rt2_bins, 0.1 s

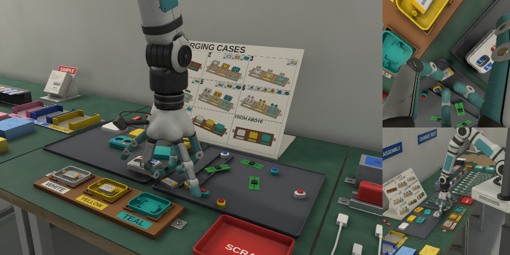R 488 133 31, 0 0 -100, 99 15 0, 28, tips 0 -22 133, 113 -37 129, 13 18 133, -13 18 133, -113 -37 129. Base. Camera 136 -395 370, 57 74 -35, 79 -61 2

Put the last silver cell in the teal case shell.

0 128 129 124 128 128 128 210 128 128 128 128 128 128 128 128 128 128 128 128 128 128 128 128 128 128
